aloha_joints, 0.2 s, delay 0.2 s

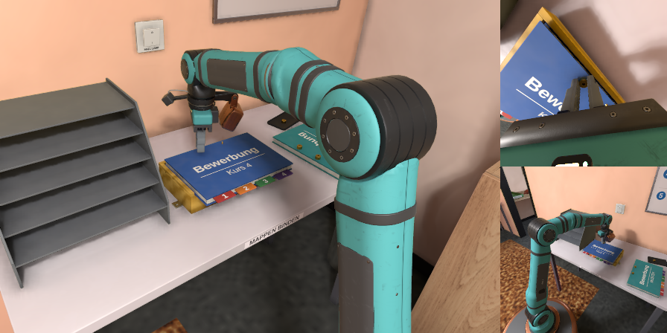R joints 15 13 92 0 74 108, 763 -187 95, 1 0 -100, 84 -54 0, 15. Base. Camera 60 382 641, 56 -62 -56, -70 -70 8
[0.263, 0.234, 1.612, 0.006, 1.287, 1.882, 0.13, 0.000, 0.000, 0.000]

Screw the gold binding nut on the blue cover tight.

[0.261, 0.237, 1.609, -0.001, 1.294, 2.873, 0.23, 0.000, 0.000, 0.000]
